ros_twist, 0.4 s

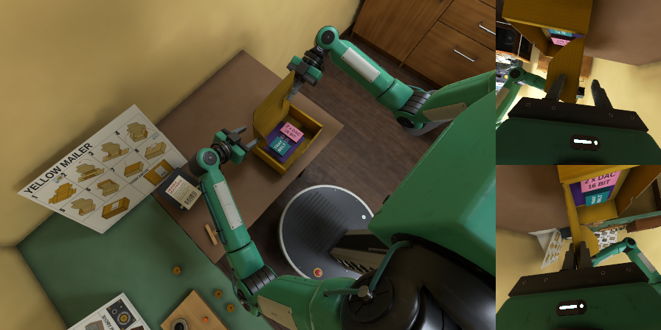R 528 -125 974, -4 86 -51, -100 -3 2, 9. L 520 75 975, 0 -87 -50, 100 1 -1, 54. Base. Camera 267 288 1694, 24 -18 -95, -72 -70 -6

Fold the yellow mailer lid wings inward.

right_twist: {linear: {x: 0.000, y: 0.000, z: 0.000}, angular: {x: 0.00, y: 0.00, z: 0.00}}
right_gripper: {position: 0.000}
left_twist: {linear: {x: 0.010, y: -0.087, z: 0.002}, angular: {x: 0.00, y: 0.00, z: 0.00}}
left_gripper: {position: 0.054}
cmd_vel: {linear: {x: 0.000, y: 0.000}, angular: {z: 0.000}}
